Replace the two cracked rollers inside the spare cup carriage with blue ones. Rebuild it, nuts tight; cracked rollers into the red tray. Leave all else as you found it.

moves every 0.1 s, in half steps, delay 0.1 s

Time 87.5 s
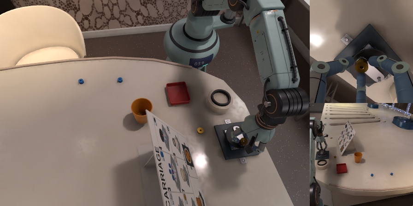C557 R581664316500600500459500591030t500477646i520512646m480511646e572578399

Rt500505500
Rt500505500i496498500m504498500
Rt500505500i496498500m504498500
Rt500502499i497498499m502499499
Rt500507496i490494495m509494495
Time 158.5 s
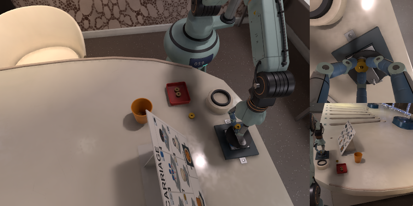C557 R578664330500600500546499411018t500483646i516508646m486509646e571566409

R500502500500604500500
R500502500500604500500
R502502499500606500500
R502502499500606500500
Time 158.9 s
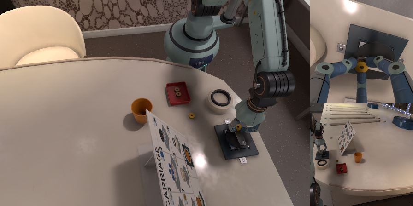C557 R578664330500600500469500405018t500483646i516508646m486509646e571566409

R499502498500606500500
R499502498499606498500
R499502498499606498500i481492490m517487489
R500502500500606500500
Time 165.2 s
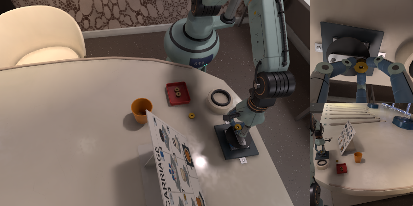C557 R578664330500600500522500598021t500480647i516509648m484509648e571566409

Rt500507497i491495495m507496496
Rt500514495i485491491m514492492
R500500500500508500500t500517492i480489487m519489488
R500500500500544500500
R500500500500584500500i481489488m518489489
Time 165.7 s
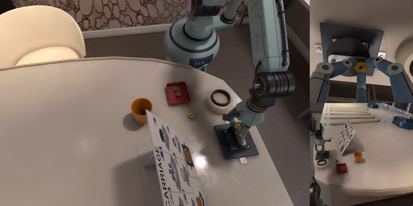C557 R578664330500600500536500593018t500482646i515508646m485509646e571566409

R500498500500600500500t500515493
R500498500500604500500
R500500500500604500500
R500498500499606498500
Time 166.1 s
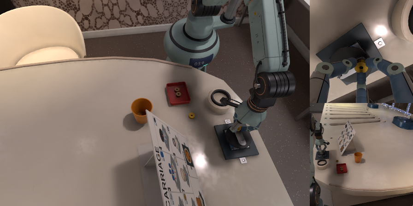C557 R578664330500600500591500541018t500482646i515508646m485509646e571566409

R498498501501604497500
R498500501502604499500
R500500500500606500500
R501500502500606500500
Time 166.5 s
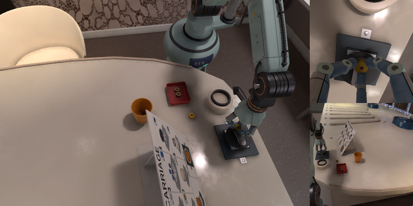C557 R578664330500600500596500472018t500483646i515508646m485509646e571566409

R500498500502604499500
R500498500502604499500
R500500500500606500500
R500500500500604500500
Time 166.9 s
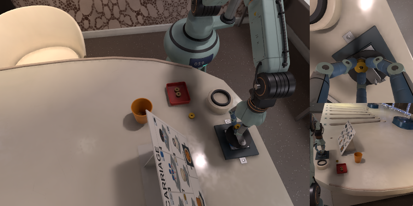C557 R578664330500600500537500407018t500482646i515508646m485509646e571566409

R500498500499604498500
R500500500499606498500
R501500502500604500500
R501498502500604500500
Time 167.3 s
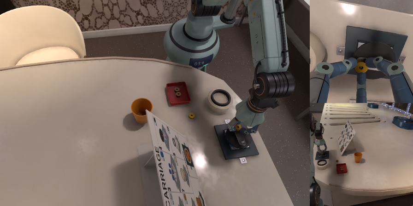C557 R578665330500600500470500405018t500483646i515508646m485509646e571566409

R500498500500606500500
R500498500500606500500
R500500500500604500500
R500500500500604500500
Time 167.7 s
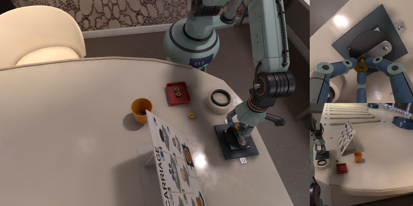C557 R578665330500600500406500465018t500483646i515508646m485509646e571566409

R500498500500604500500
R500500500500604500500
R500500500500606500500
R500498500500604500500
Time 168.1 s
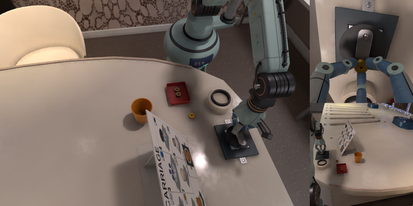C557 R578665330500600500406500534018t500483646i515508646m485509646e571566409

R500498500500602500500
R500500500500596500500
R498500501500560500500
R498498501500520500500m517488489
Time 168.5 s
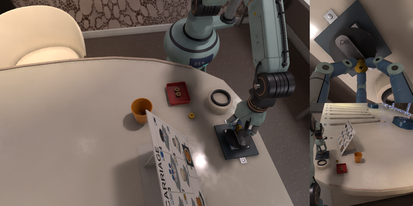C557 R578665330500600500454500589018t500482646i515508646m485509646e571566409

R500498500500504500500
hold
hold
hold
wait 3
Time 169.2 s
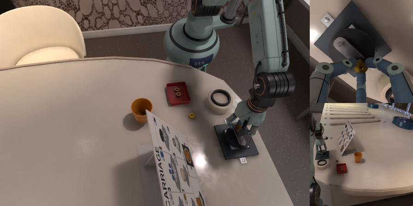C557 R578664330500600500456500590020t500482646i515509647m484509646e571566409

hold
Rt500508496i490494495m509494495
Rt500499500i499500500m501500500
Rt500498500i502501500m498501500
Rt500496500i504502500m497502500
Rt500495500i505503500m496502500
Ri504502500m496502500
Rt500498500
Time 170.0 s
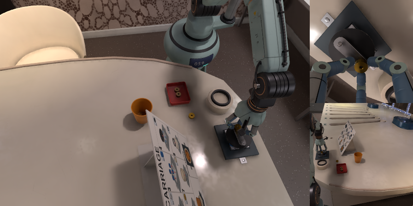C557 R578664330500600500456500590028t500477647i519511647m481511647e571566409

Rm499501500
R498500501500492500500
R498498501500476500500
R500498500500452500500
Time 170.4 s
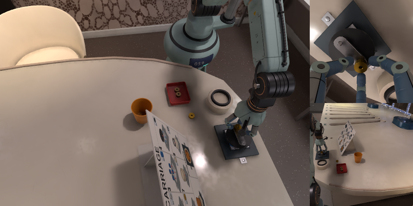C557 R578664330500600500448500586032t500476647i521512647m479512647e571566409

R502498499500422500500
R500500500500404500500
R500500500498398501500
R500500500498398501500
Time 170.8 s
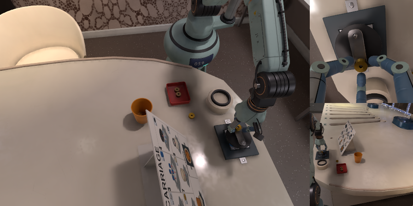C557 R578664330500600500406500535032t500476647i521512647m479512647e571566409

R500500500500398500500
R500500500500398500500
R500500500500396500500
R500500500500398500500
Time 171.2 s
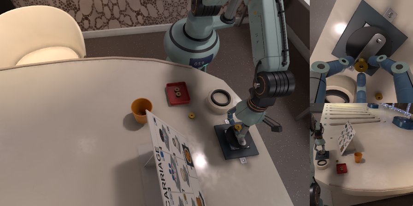C557 R578664330500600500409500459032t500476647i521512647m479512647e571566409

R500500500500398500500
R500500500500400500500
R500500500500396500500
R500500500500398500500
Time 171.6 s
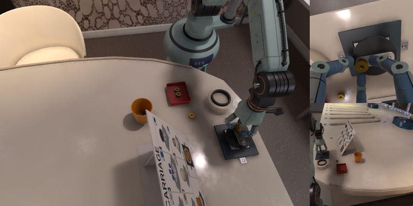C557 R578664330500600500464500407032t500476647i521512647m479512647e571566409

R500500500500398500500
R500500500498398501500
R500500500498398501500
R500500500501396502500
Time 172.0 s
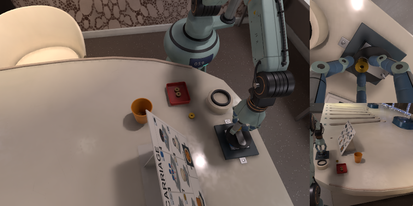C557 R578664330501600499541499409032t500476647i521512647m479512647e571565409

R500500500501400502500
R500500500500400500500
R500500500500400500500
R500500500500398500500
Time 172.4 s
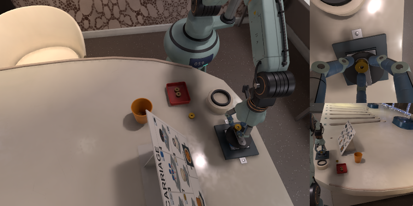C557 R578664330500600500593500463032t500476647i521512647m479512647e571566409

R500500500498398501500
R500500500498398501500
R500500500500398500500
R500500500500398500500
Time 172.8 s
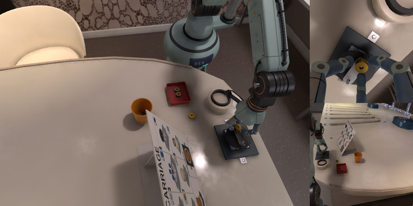C557 R578664330500600500595500530032t500476647i521512647m479512647e571566409

R500500500500400500500
R500500500498398501500
R500500500498398501500
R500500500501422502500
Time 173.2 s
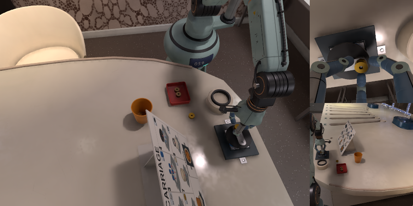C557 R578664330501600500547500589032t500476647i521512647m479512647e571566409

R500500500501462502500
hold
hold
Rt500505500i495497500m504498500
hold
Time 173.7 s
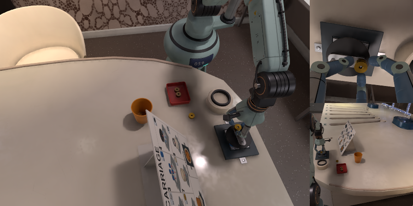C557 R578664330500600500522500598032t500476647i521512647m479512647e571566409

Rt500505500i495497500m504498500
Rt500505500i495497500m504497500
Rt500500499i495497500m500499500
Rt500503498i496498497m504498498
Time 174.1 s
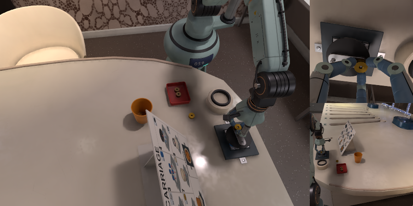C557 R578664330500600500522500598022t500480647i515509648m483510647e571566409

Rt500509496i489494493m511494494
Rt500512495i486492491m515492492
R500498500499524498500i487493493m514492493
R500498500499566498500
R500498500500594500500m512491493
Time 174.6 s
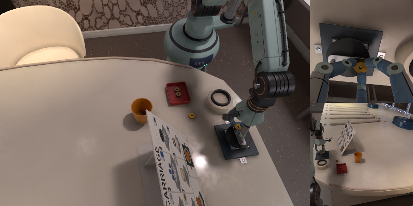C557 R578664330500600500529500596019t500482646i515508646m484510646e571566409

R500498500500604500500t500511495i486493492m513490492
R500500500500606500500t500512494i484492491m515488491
R500500500502604499500t500514494i482491490m517487490
R500498500502606499500t500514493i481491489m517487489
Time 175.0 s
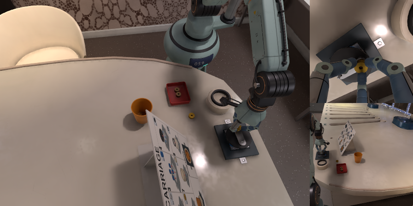C557 R578664330500600500592500540019t500482646i514507646m485510646e571566409

R499498498500604500500
R500500500500606500500i481492490m517486489
R500500500500606500500
R500500500500604500500
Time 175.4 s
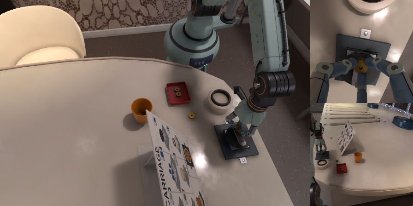C557 R578664330500600500592500462019t500483646i514507646m484510646e571566409

R498498501499602498500
R497498499499604498500
R498500501502606499500
R498500501502606499500
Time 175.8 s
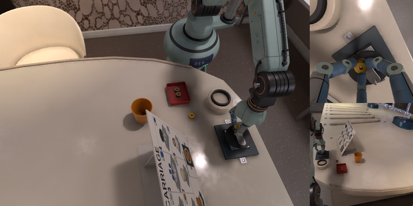C557 R578664330500600500538499408019t500483646i514508646m484510646e571566409

R498500501500606500500
R498500501500604500500
R498500501500604500500
R498500501500604500500
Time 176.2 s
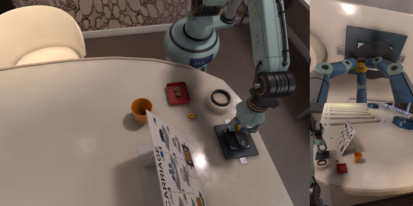C557 R578664330500600500460500408019t500483646i514508646m484510646e571566409

R499500503500606500500
R499500503500604500500
R499500503500602500500
R499500503499604498500
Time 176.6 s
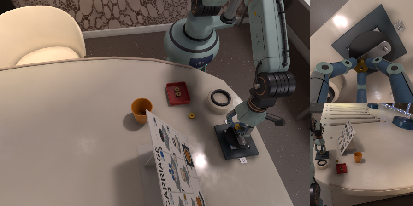C557 R578664330500600500406500465019t500482646i514508646m484510646e571566409

R499498503499604498500
R499498503502604499500
R501500502502606499500
R501500502500606500500
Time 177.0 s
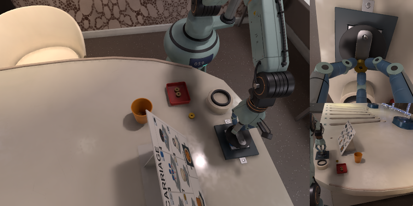C557 R578664330500600500406500533019t500482646i514508646m484510646e571566409

R501498504500606500500
R501498504500580500500
R501498502500540500500
hold
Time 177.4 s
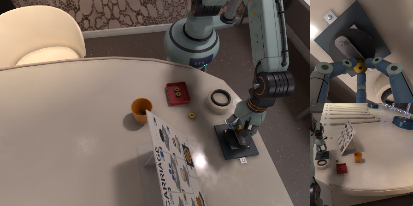C557 R578664330500600500452500588019t500482646i514508646m484509646e571566409

hold
Rt500511495i486494492m514489492
Rt500504499i495498498m505496498
Rt500499500i501500500m499501500
Rt500497500i503501500m497502500
Rt500496500i503502500m496502500
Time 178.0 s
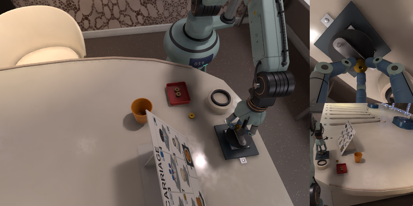C557 R578664330500600500456500590023t500480647i516509647m482510647e571566409

hold
Rt500499500m499501500
Ri503502500
R500500500500498500500t500499500i503502500
R500500500500484500500m499500500
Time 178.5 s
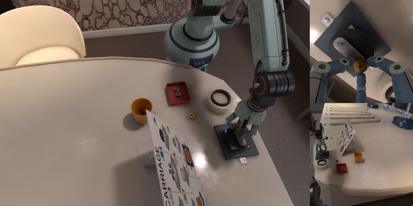C557 R578664330500600500456500590029t500477647i519511647m480512647e571566409

R500500500500466500500
R500500500500436500500
R500500500500410500500
R500500500500400500500
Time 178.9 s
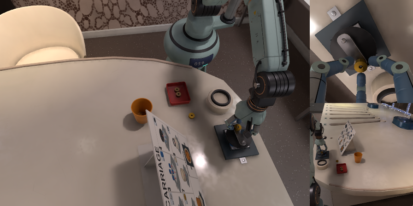C557 R578664330500600500426500568031t500476647i520512647m479512647e571566409

R500500500500400500500
R500500500500398500500
R500500500500398500500
R500500500500400500500
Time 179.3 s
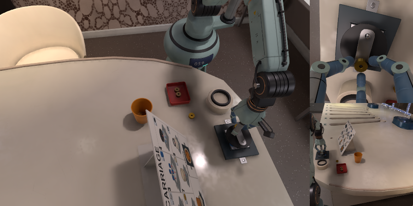C557 R578664330500600500400500497031t500476647i520512647m479512647e571566409

R500500500500398500500
R500500500500400500500
R500500500498400501500
R500500500498400501500
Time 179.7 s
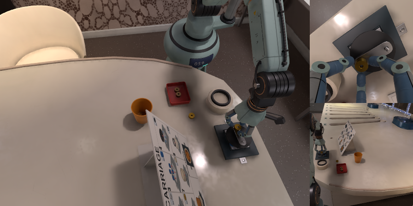C557 R578664330500600500431500428031t500476647i520512647m479512647e571566409

R500500500500398500500
R500500500500400500500
R499500498500396500500
R500500500501398502500
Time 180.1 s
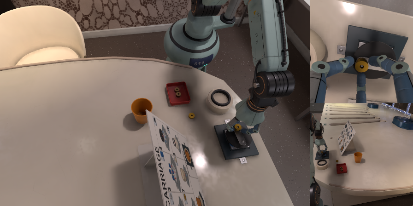C557 R578664330501600499501499400031t500476647i520512647m479512647e571566409

R500500500501398502500
R500500500500398500500
R500500500500398500500
R500500500500400500500
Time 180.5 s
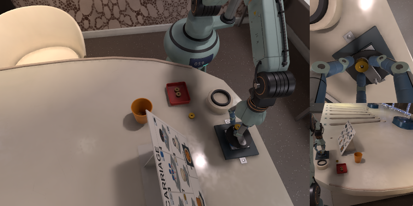C557 R578664330500600500571500430031t500476647i520512647m479512647e571566409

R500500500500398500500
R500500500498398501500
R500500500498398501500
R500500500500398500500
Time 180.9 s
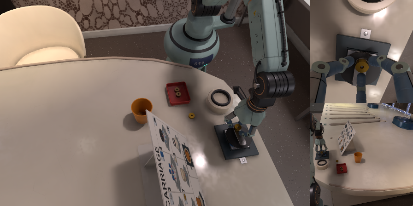C557 R578664330500600500600500500031t500476647i520512647m479512647e571566409

R500500500500400500500
R500500500500400500500
R500500500498398501500
R500500500498398501500
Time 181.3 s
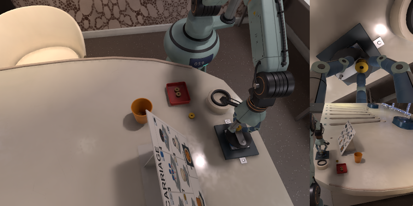C557 R578664330501600500571500570031t500476647i520512647m479512647e571566409

R500500500501406502500
R500500500501442502500
R500500500500480500500
R500500500
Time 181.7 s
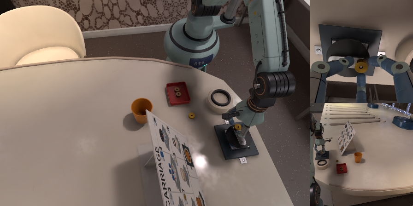C557 R578664330500600500524500597031t500476647i520512647m479512647e571566409

Rt500505500i495497500m504498500
hold
Rt500505500i495497500m504498500
Rt500505500i495497500m505498500
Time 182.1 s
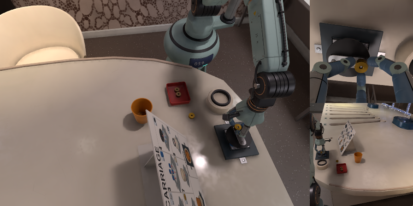C557 R578664330500600500524500597024t500480647i517510647m482510647e571566409

Rt500503500i499499500m501500500
Rt500505497i492496496m507496496
Rt500511494i485492491m514492492
Rt500515492i480489487m520489488
R500500500500506500500i482489489
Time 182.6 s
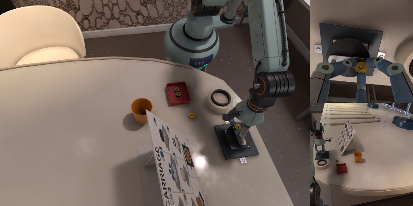C557 R578664330500600500524500597020t500482646i515509647m483509646e571566409

R500500500500542500500
R500498500500582500500m518490490
R500498500500598500500m517489490
R500498500500602500500
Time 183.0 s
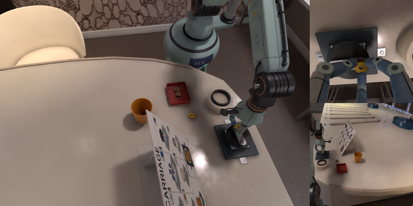C557 R578664330500600500561500579018t500483646i515507646m485510646e571566409

R500498500500604500500
R500500500500604500500
R500500500500600500500i481491489m516488490
R500498500499602498500
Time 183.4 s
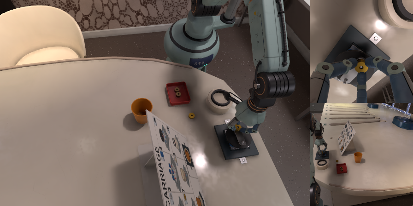C557 R578664330500600500598500522018t500483646i515507646m485510646e571566409

R500498500499602498500
R498498501500602500500
R500500500502604499500
R500500500502602499500
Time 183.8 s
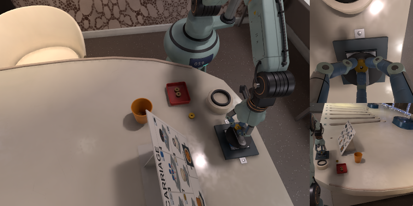C557 R578664330500600500579500439018t500483646i515508646m484509646e571566409

R498498501500600500500
R500498500500600500500
R500500500500604500500i481492489m516488490
R498500501500602500500
